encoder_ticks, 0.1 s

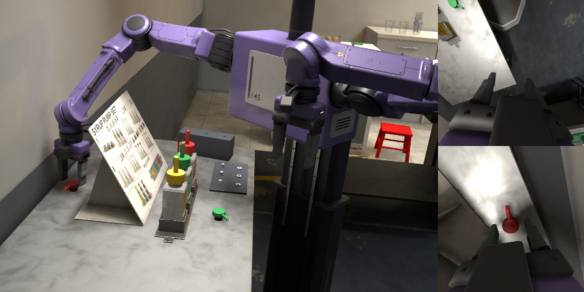R joints 111 66 29 89 -62 -58 6, 459 -470 40, 0 0 -100, 40 -91 0, 58. L joints 135 74 65 137 -31 -115 -72, 340 239 327, 0 0 -100, -15 99 0, 64. Torso joints 822. Base. Camera 1155 822 705, -67 -66 -35, -72 69 8
3316,2797,2379,3061,1340,1387,2112,58,3583,2889,2783,3605,1698,738,1226,64,822,0,0,2048

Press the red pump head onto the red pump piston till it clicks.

3276,2777,2383,3040,1341,1427,2095,58,3583,2890,2782,3606,1698,738,1226,64,822,0,0,2048
